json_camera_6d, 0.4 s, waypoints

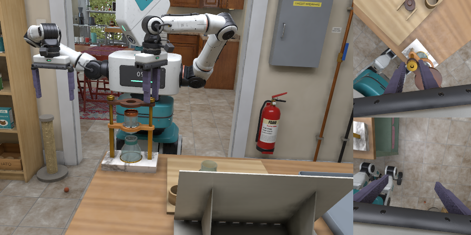R -504 -90 1219, -5 93 36, -100 -7 4, 128. L -94 -72 1085, -5 93 36, -56 27 -78, 36. Base. Camera 608, 5 -93 -36
{"right": {"position": [-0.504, -0.090, 1.219], "rotation": [-0.063, 0.352, -0.934, -0.997, -0.072, 0.040], "gripper": 0.128}, "left": {"position": [-0.094, -0.072, 1.085], "rotation": [0.825, 0.240, -0.512, -0.564, 0.270, -0.780], "gripper": 0.036}, "base": [0.000, 0.000, 0.000]}

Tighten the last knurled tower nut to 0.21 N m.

{"right": {"position": [-0.504, -0.090, 1.219], "rotation": [-0.063, 0.352, -0.934, -0.997, -0.071, 0.040], "gripper": 0.128}, "left": {"position": [-0.094, -0.072, 1.086], "rotation": [0.915, 0.188, -0.358, -0.401, 0.311, -0.862], "gripper": 0.015}, "base": [0.000, 0.000, 0.000]}
